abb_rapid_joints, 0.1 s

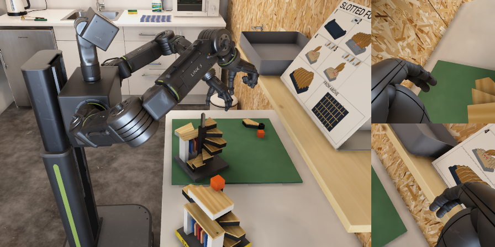R joints 132 49 -97 87 104 -72 17, 550 -202 1180, 13 6 -99, 90 42 14, 60, tips 12 3 104, 19 76 105, 5 75 105, -8 33 55, -18 33 50. L joints 113 32 -96 104 85 -62 47, 523 9 1005, 1 -4 -100, -85 53 -3, 71, tips 13 4 104, 20 -79 105, 5 -79 105, -9 -34 52, -18 -33 48. Torso joints 597. Base. Camera 318 -1010 1561, 6 85 -53, 100 -7 1
T_ROB_R: MoveAbsJ [132.1,48.7,-96.8,87.5,104.3,-72.3,17.4], vmax, fine, tool0;
T_ROB_R: g_MoveTo 59.8;
T_ROB_R: Set_thumb [12.4,3.2,104.5];
T_ROB_R: Set_index [19.4,76.0,104.9];
T_ROB_R: Set_middle [4.7,75.3,104.9];
T_ROB_R: Set_ring [-8.2,33.4,55.1];
T_ROB_R: Set_little [-17.5,32.5,49.9];
T_ROB_L: MoveAbsJ [112.7,31.5,-95.5,104.0,84.5,-61.9,46.5], vmax, fine, tool0;
T_ROB_L: g_MoveTo 70.8;
T_ROB_L: Set_thumb [12.9,4.3,104.3];
T_ROB_L: Set_index [20.4,-79.3,105.3];
T_ROB_L: Set_middle [5.4,-78.9,104.9];
T_ROB_L: Set_ring [-8.5,-34.2,52.4];
T_ROB_L: Set_little [-17.8,-32.7,47.6];
Set_torso [596.9];
Set_base [0.0,0.0,0.0];

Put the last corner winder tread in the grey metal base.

T_ROB_R: g_MoveTo 60.5;
T_ROB_R: Set_thumb [12.5,2.4,104.2];
T_ROB_R: Set_index [19.4,76.0,104.8];
T_ROB_R: Set_middle [4.7,75.4,104.9];
T_ROB_R: Set_ring [-8.2,33.6,54.7];
T_ROB_R: Set_little [-17.6,32.6,49.8];
T_ROB_L: MoveAbsJ [112.3,33.0,-97.8,102.5,78.3,-62.9,57.4], vmax, fine, tool0;
T_ROB_L: g_MoveTo 73.2;
T_ROB_L: Set_thumb [12.9,3.6,104.4];
T_ROB_L: Set_index [20.3,-82.0,105.1];
T_ROB_L: Set_middle [4.9,-81.8,104.7];
T_ROB_L: Set_ring [-8.6,-33.7,54.4];
T_ROB_L: Set_little [-17.8,-32.8,49.0];
